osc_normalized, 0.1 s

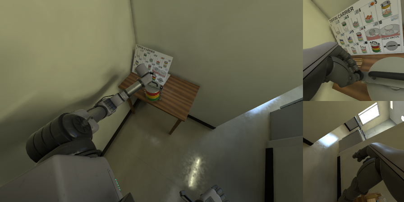R 361 -267 156, 25 -40 -88, 96 2 27, 96, tips 15 -12 123, 26 105 124, 5 106 125, -16 106 122, -40 102 103. L 493 588 215, 1 -1 -100, -45 -89 0, 6, tips 15 -37 124, 21 -57 125, 5 -57 125, -11 -40 66, -27 -37 60. Base. Head 55 60. Camera 198 55 883, 28 41 -87, 82 -57 0

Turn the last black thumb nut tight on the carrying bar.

[0.000, 0.000, 0.000, 0.000, 0.000, 0.000, -1.00, 0.000, 0.000, 0.000, 0.000, 0.000, 0.000, 0.000, 0.000, 0.000, 0.000, 0.000, 0.000, 0.000, 0.000, 0.000, 0.004, 0.007, 0.000, 0.002, -0.003, 0.348, 0.87, 0.000, 0.000, 0.000, 0.000, 0.000, 0.000, 0.000, 0.000, 0.000, 0.000, 0.000, 0.000, 0.000, 0.000, 0.000, 0.000, 0.000, 0.000, 0.000, 0.000]
